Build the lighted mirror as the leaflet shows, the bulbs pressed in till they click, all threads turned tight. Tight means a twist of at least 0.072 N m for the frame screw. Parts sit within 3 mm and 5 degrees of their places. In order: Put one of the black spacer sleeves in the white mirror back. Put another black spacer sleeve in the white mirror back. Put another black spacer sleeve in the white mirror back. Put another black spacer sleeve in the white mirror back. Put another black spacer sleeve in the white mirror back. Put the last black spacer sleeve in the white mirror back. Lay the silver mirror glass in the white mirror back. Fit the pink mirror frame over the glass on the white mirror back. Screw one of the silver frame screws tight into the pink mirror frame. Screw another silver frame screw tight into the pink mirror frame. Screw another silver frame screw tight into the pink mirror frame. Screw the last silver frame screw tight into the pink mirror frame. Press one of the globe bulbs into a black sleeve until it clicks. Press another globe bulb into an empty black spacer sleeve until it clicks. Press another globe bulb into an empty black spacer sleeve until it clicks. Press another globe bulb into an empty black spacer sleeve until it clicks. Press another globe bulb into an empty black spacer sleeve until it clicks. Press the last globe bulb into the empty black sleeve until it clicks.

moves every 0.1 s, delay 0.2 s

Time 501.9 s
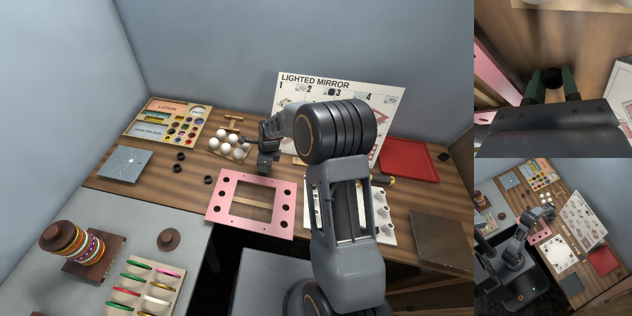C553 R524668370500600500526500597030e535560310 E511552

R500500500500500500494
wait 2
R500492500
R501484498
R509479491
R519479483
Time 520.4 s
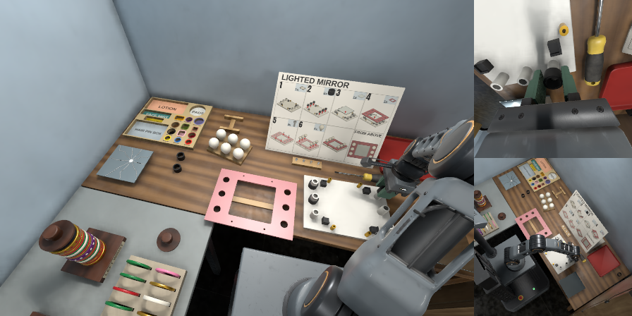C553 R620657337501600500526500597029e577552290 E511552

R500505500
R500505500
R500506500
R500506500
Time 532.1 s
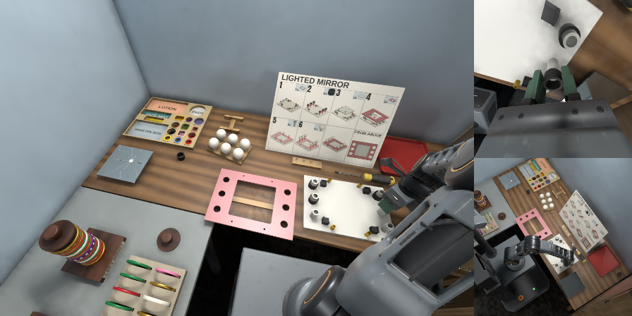C553 R618656323500600500591500542030e575546282 E511552

R500503500
R500504500
R500505500
R500506500
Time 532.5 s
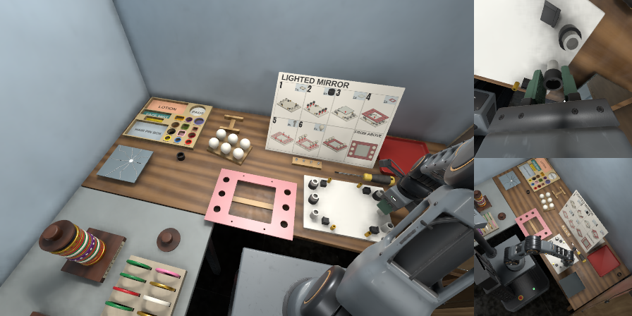C553 R618657324500600500591500542030e575547282 E511552

R500506500
R500505500
R500505500
R500505500
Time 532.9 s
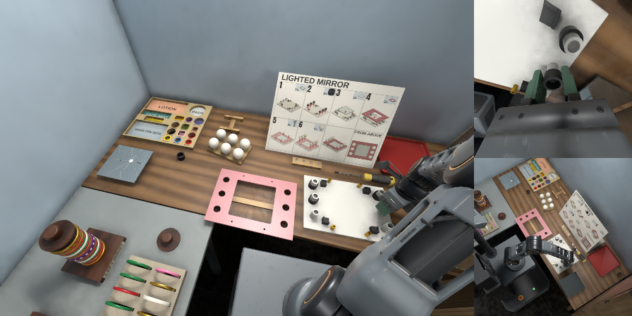C553 R618659324500600500591500542030e576548283 E511552

R500506500
R500506500
R500505500
R500505500
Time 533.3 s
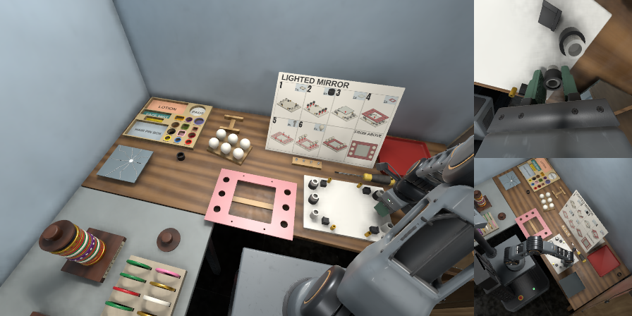C553 R618662324500600500591500542030e577549284 E511552

R500505500
R500506500
R500505500
R500503500
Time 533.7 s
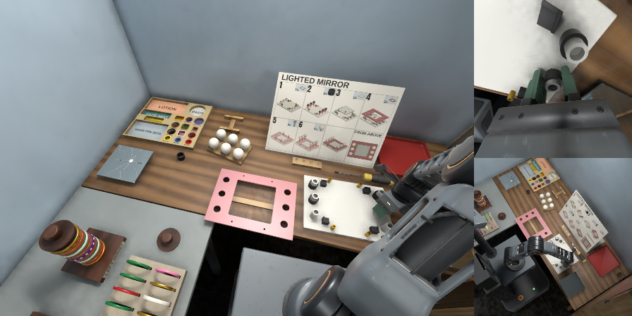C553 R618664324500600500591500542030e578550285 E511552

hold
hold
R500500500500500500510
R500500500500500500509
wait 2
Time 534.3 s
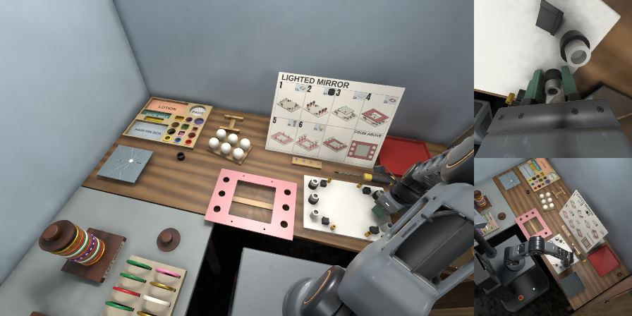C553 R618665324500600500591500542030e579551286 E511552

hold
hold
R500499500
R500491500
R499482500
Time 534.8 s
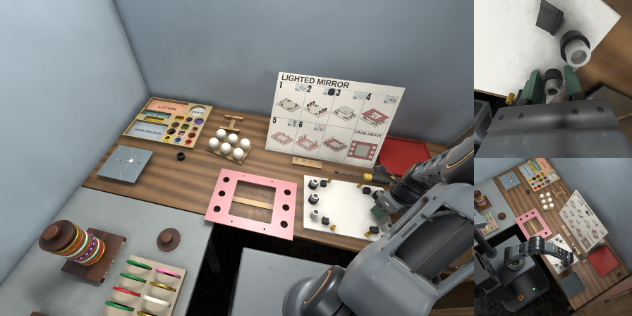C553 R618665324500600500591500542039e579551286 E511552

R497474501500501500503
R493471503
R476474508501503501500
R457481514502505501500
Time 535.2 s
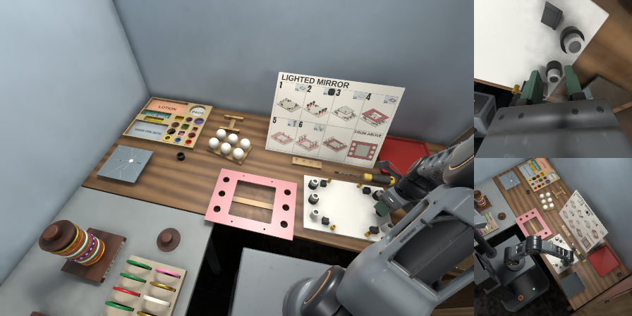C553 R617657324500600500591500542039e576548283 E511552

R445487518502506501500
R441490520502506501500
R440494520502507501500
R439496521502507501500
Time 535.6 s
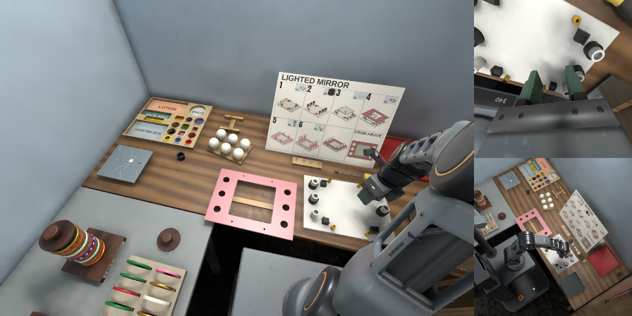C553 R599650330499600503594500535042e565542279 E511552

R439498521502507501500
R439499521502507501500
R439500521502507501500
R439501521502507501500
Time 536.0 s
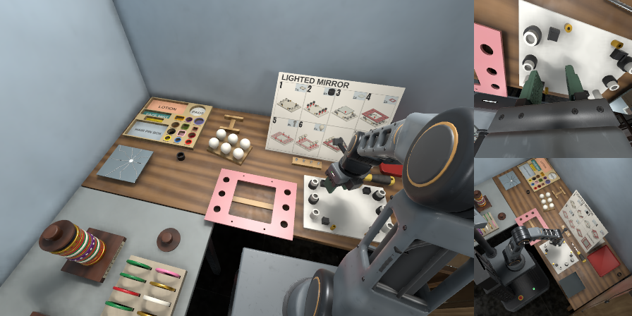C553 R574648338499600506597499526042e555539278 E511552

R438501521502507501500
R438500521502507501500
R438500521502507501500
R438500522502507501500
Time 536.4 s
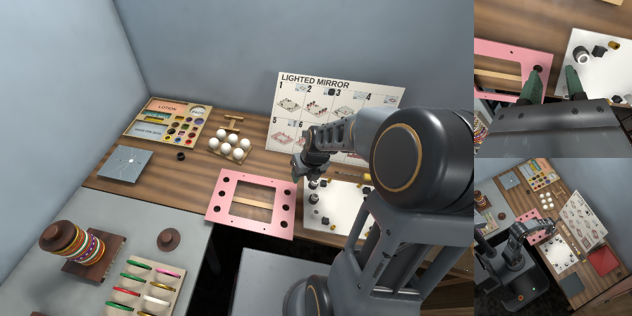C553 R548648346499600508599499516042e547540281 E511552

R438501522502507501500
R439501521502507501500
R439500521503507500500
R439500522503507500500
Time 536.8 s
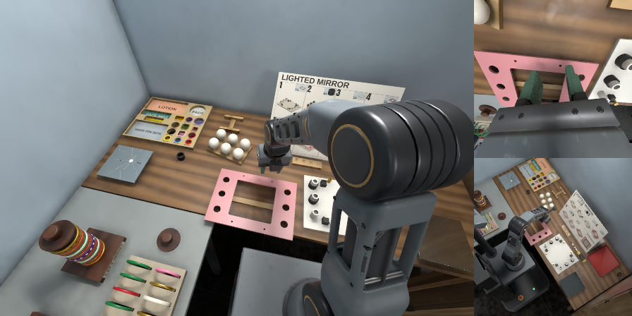C553 R523648355500599511600500506042e538542286 E511552

R438501522502507500500
R439501522502507501500
R438501522502507501500
R438501522503507500500
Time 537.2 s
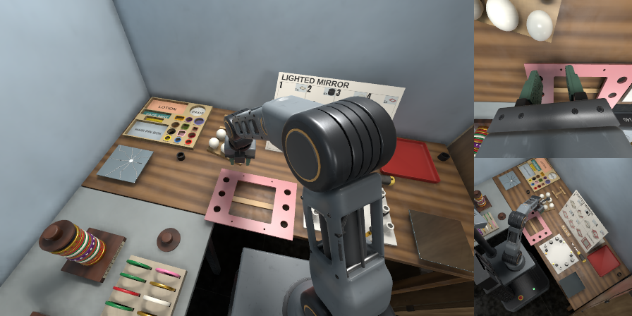C553 R497648363501599514600499495042e527548293 E511552

R438502521503507500500
R439503521502507500500
R439505522502506500500
R440509522502506500500
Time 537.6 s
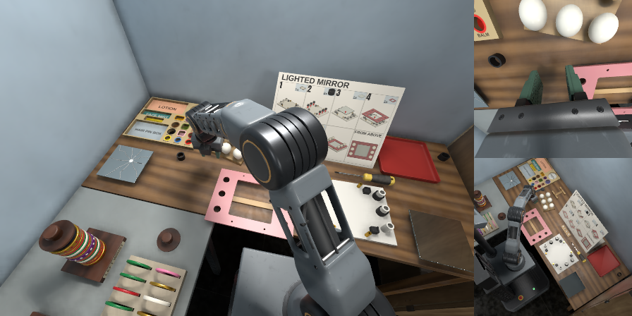C553 R472648372503598517599500485042e514559300 E511552

R446510519503506500500
R453511517502505500500
R468514511502503501500
R484518506501502501500
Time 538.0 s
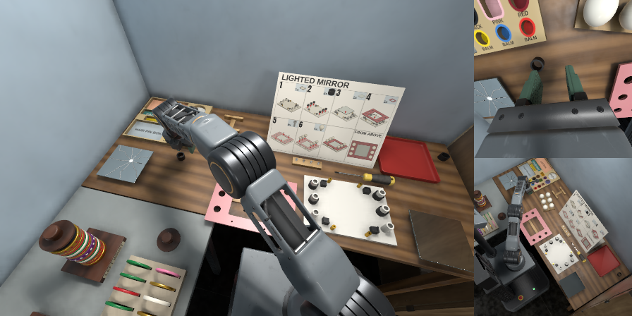C553 R448651380505598520597499476042e500578307 E511552

R495513503
hold
R500501501
hold
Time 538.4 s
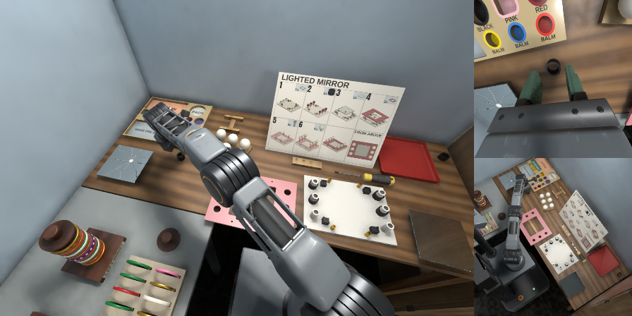C553 R442656382505598520596500474042e494593309 E511552

hold
R500504500
R500510501
R500517501
R500520501
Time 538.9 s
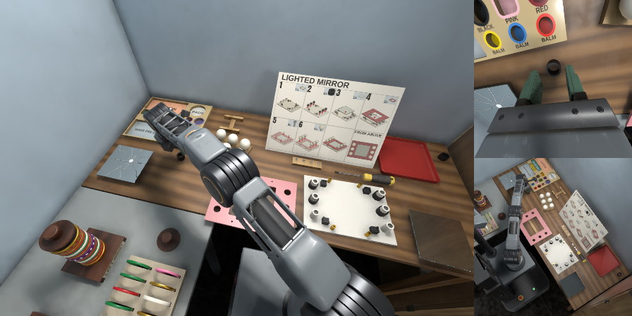C553 R441657382505598520596501474042e494594309 E511552

R500519500
R500515500
R500509500
hold
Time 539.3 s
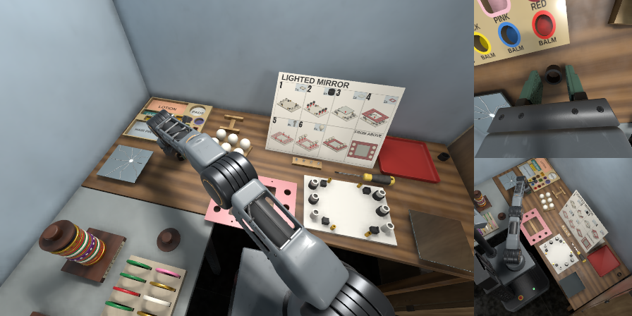C553 R441664382505598520596500474042e494598310 E511552

hold
R500500500500500499484
hold
hold
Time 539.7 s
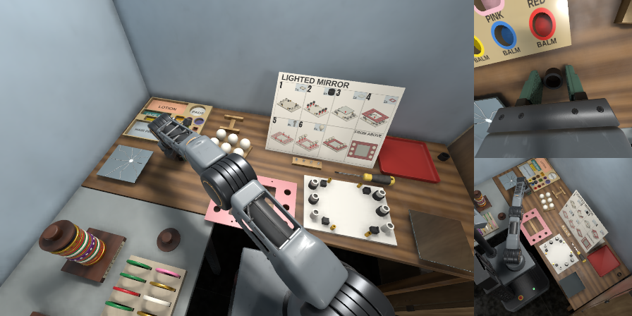C553 R441667382505598520596501474042e494599310 E511552

hold
hold
hold
hold
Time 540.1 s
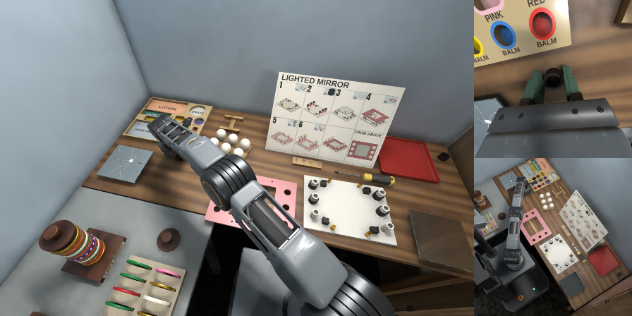C553 R441667382506598520596500474030e493600310 E511552

R500500500500500501495
hold
hold
hold
R501491500
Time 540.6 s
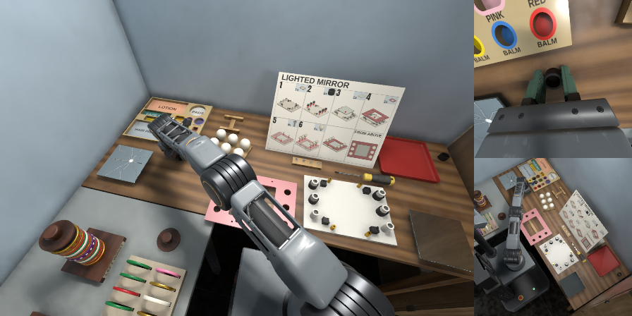C553 R441667382505598521596501474029e493599310 E511552

R503481499
R515475494500502500500
R528477488500505499500
R543478481500508499500
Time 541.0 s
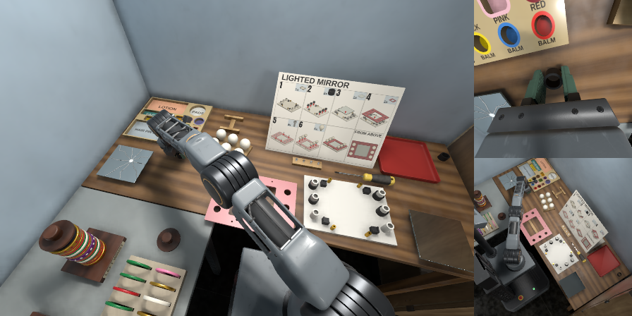C553 R442662382505598521596501474029e494596310 E511552

R554480477499509500500
R560481474499510500500
R561482474499511499500
R560484474500511499500
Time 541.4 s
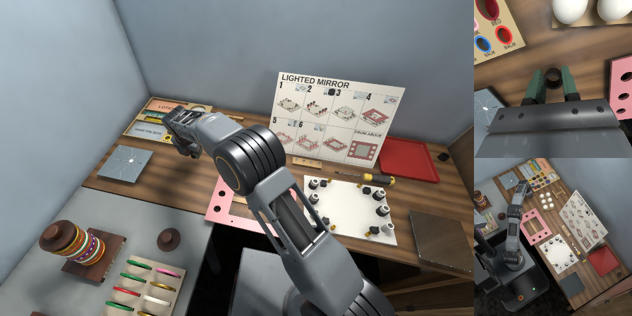C553 R461653374507598520593501463029e503572305 E511552

R561485474500511499500
R562486474499511499500
R561489474499511499500
R561492474499511500500
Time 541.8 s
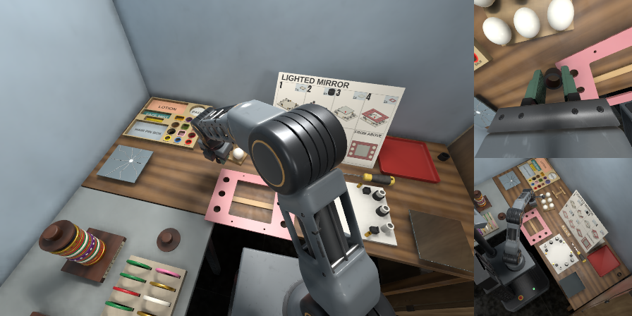C553 R486646364510598519586501449029e517554295 E511552

R562495474500511500500
R563497474500511499500
R563499474499511499500
R562500474499511499500
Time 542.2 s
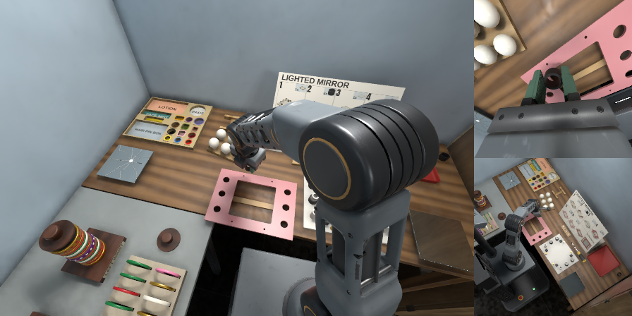C553 R512643353513598517577501437029e530543285 E511552

R563500473500511499500
R563500473500511499500
R562500474500511500500
R562500475499511500500
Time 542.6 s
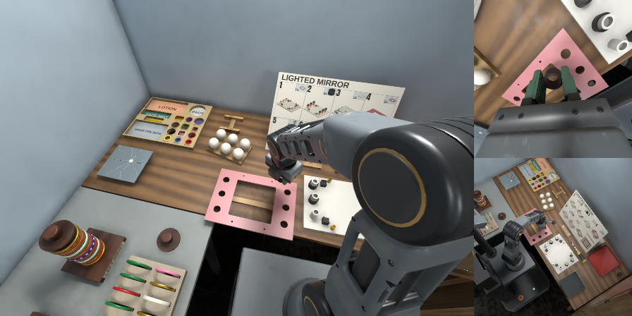C553 R538643342515598515567501425029e540538275 E511552

R563501474499511499500
R562502474499511499500
R562503475500510499500
R563504475500511499500
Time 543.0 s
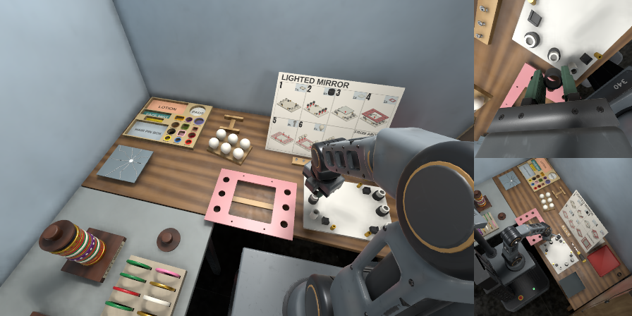C553 R564644331517598511554500416029e546536266 E511552

R563505474500511499500
R562505474499511499500
R563505475500511499500
R560505476500510499500
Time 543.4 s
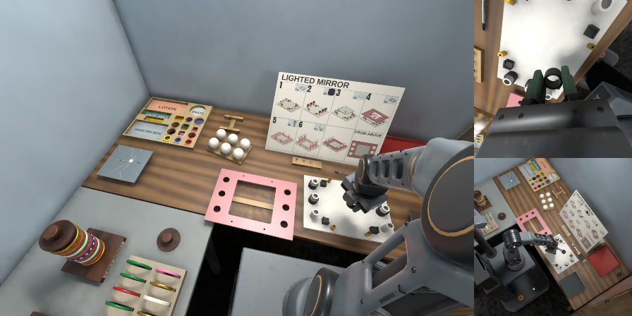C553 R589646320519598509541501409029e551536264 E511552

R555506478499509499500
R540510484499507499500
R522515492
R509512498
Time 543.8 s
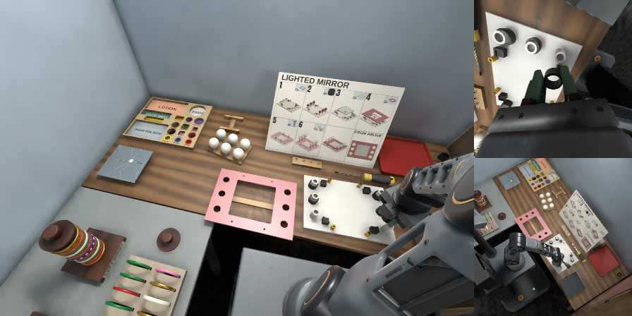C553 R612648311520598506528500404029e559537267 E511552

hold
R501501500
hold
hold
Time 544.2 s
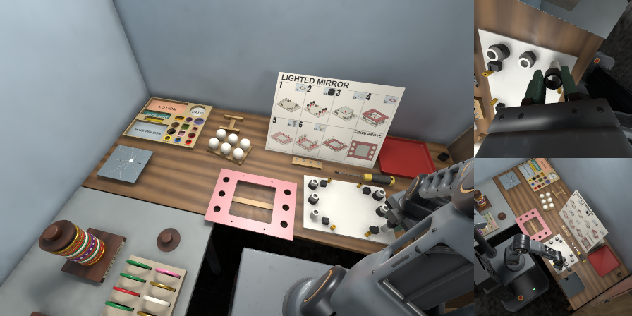C553 R616652309521598505526500404029e564539270 E511552

R501502500
R501504500
R500505499
R500506499
R500506499
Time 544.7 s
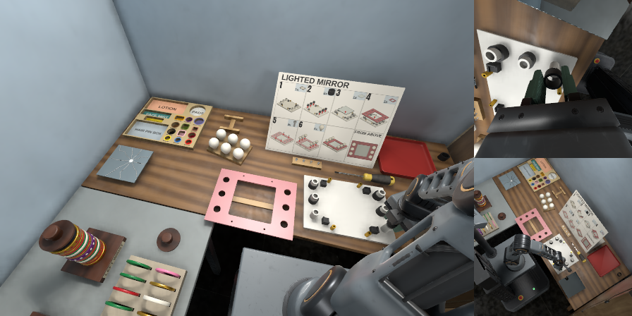C553 R616653309521598505526500404029e565539271 E511552

R500505500
R500503500
R500503500
R500503500
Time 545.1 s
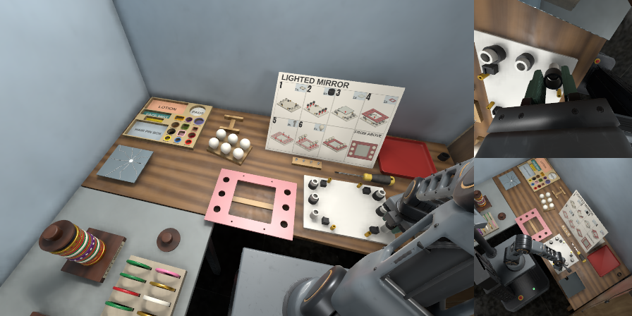C553 R616655309521598505526500404029e566540272 E511552

R500504500
R500505500
R500506500
R500506500
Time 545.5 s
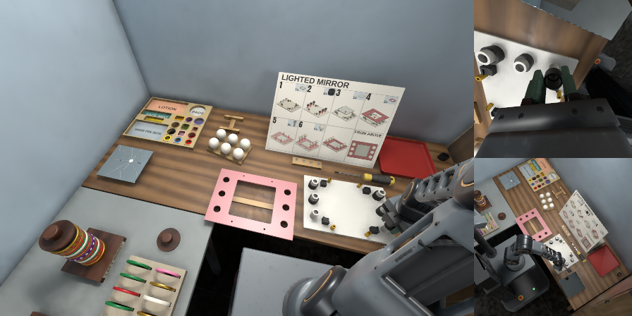C553 R616657309521598505526500404029e567540273 E511552

R500505500
R500505500
R500506500
R500506500
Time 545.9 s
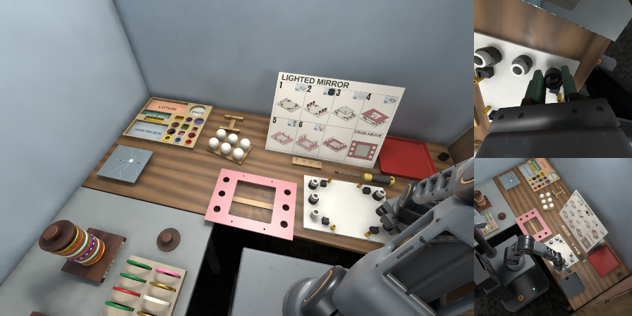C553 R616659309521598505526500404029e569541274 E511552

R500505500
R500505500
R499506500
R500506500
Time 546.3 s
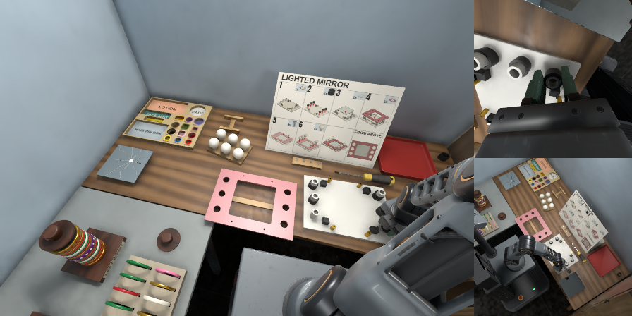C553 R616661309521598505526500404029e570542275 E511552

R500505500
R500504500
hold
hold
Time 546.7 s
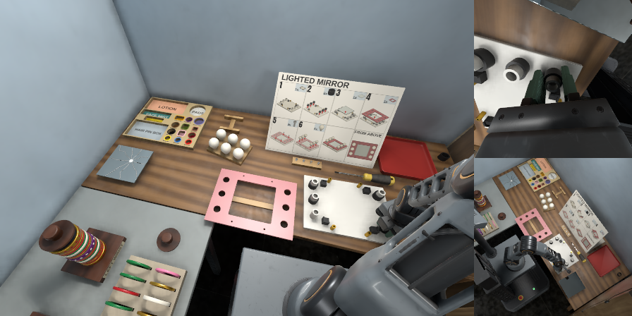C553 R616664309521598505526500404029e572543277 E511552

hold
R500500500500500500510
hold
hold
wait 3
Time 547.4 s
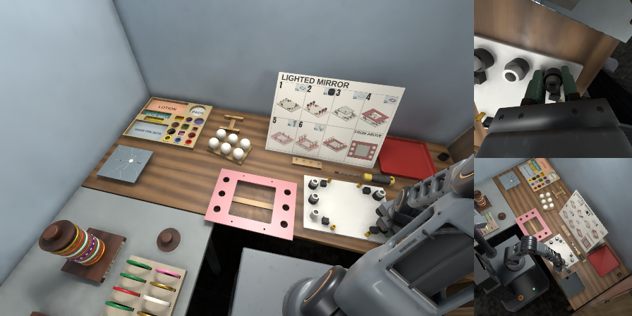C553 R616664309521598505526500404034e572544277 E511552

R500496500
R500488500
R500480500
R500473500
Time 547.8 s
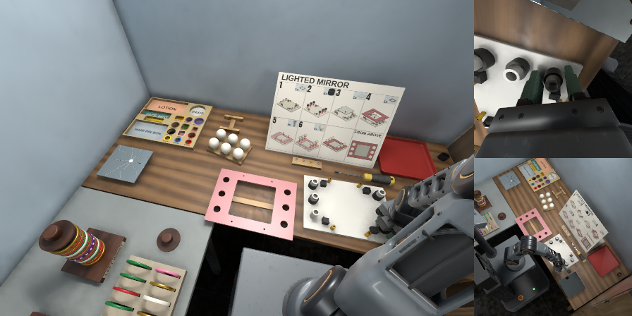C553 R616663309521598505526500404039e572543277 E511552

R501471500
R501474500
R500481501
hold
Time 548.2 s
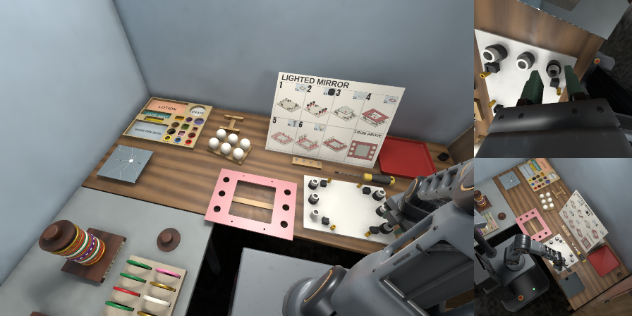C553 R616652309521598505526500404039e565540271 E511552

R500498500
hold
hold
R500499500
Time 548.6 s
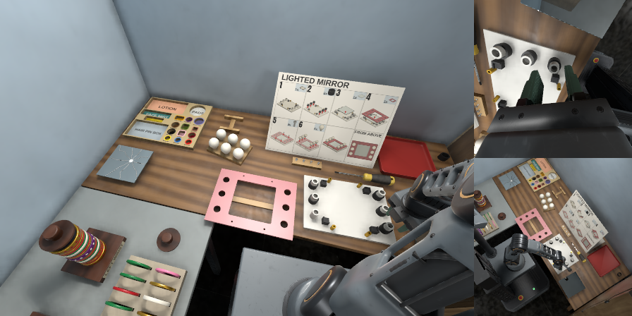C553 R616649309521598505526500404039e562538268 E511552

R500493500e500493500
R500485500e501485500
R500478500e500478500
R500474500e498477498
R500474500e498477498
